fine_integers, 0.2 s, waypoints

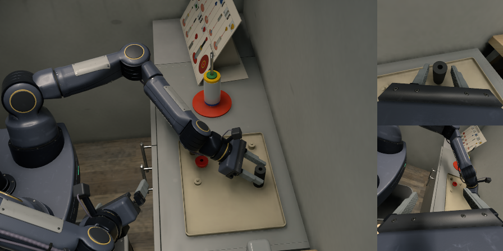R 347 -193 271, 16 81 -57, 89 13 43, 110. L 712 -35 68, 79 -29 -54, -34 -94 -1, 52. Base. Camera 478 -696 1074, 4 65 -76, 99 -11 -4
34706,-19296,27130,-14176,-20515,-12017,11000,71242,-3486,6785,25835,-4628,14093,5200,0,0,0

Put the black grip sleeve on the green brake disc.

34709,-19279,27132,-14170,-20530,-12026,11000,71966,-3754,6649,25818,-4625,14108,5200,2,-1,-2
